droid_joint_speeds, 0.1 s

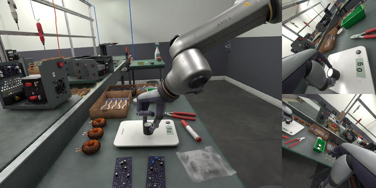R joints -34 28 109 -59 28 59, 532 0 265, 0 0 -100, 95 31 0, 106, tips 16 -12 136, 28 115 137, 6 116 138, -18 116 134. L joints 29 49 59 28 29 -82, 646 536 68, 21 14 -97, -92 36 -15, 8, tips 17 -29 137, 25 -75 138, 5 -31 79, -11 -28 71. Camera 394 938 339, 53 -79 -32, -84 -54 -6

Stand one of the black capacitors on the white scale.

[0.00, 0.00, 0.00, 0.00, 0.00, 0.00, 0.00, 0.000, 0.000, 0.000, 0.000, 0.000, 0.000, 0.000, 0.000, 0.000, 0.000, 0.000, 0.000, 0.00, 0.01, -0.02, 0.00, 0.01, 0.00, 1.00, 0.000, 0.000, 0.000, 0.000, 0.000, 0.000, 0.000, 0.000, 0.000, 0.000, 0.000, 0.000]
